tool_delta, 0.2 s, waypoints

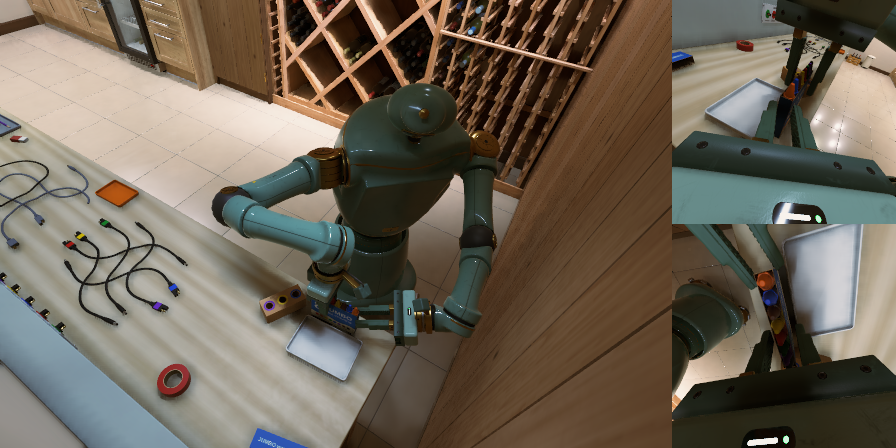R 15 736 431, 0 100 -1, -45 -1 -89, 32. L 90 742 399, -96 25 10, 10 0 99, 20. Camera 1658, 3 74 67, 100 -4 0

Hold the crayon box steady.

R500500500500500500501 L500500500500500500499
